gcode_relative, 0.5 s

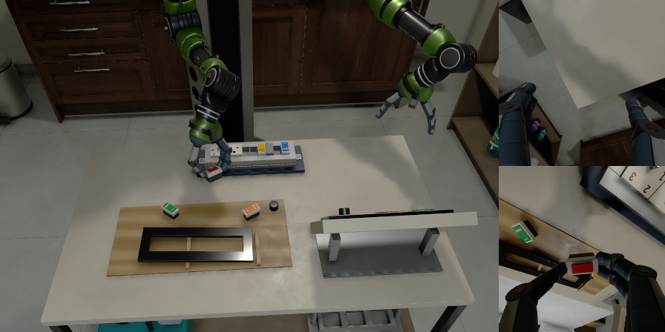R 470 -368 919, 28 -7 -96, -6 99 -9, 40, tips 0 -28 145, 12 29 146, -12 29 146. L 656 172 958, 0 0 -100, -86 -51 0, 126, tips 0 75 145, 12 -74 147, -12 -74 147. Base. Camera 1206 -717 1762, -59 37 -72, 55 83 -2

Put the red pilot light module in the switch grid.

T1 G91 G1 X-45.1 Y102.0 Z-1.7 A2.7 B13.9 C38.7 S24.9
T2 G91 G1 X0.4 Y-0.2 Z-0.3
